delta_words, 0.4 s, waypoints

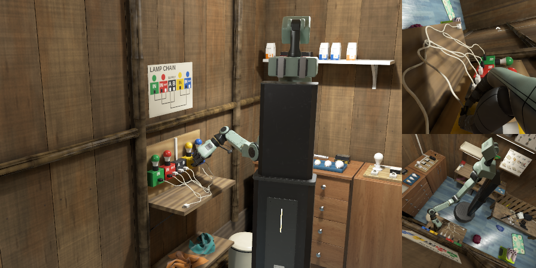R -33 718 2317, -57 74 36, -54 -1 -84, 8, tips 20 37 149, 21 75 150, 8 53 76, -13 52 68. Base. Camera 843, 0 22 97, 100 0 0

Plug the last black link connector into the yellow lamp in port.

R left 3 away 2 tipaway 1 ccw 1 close 8t502522492i504478492m500501500r500500499 B500500500
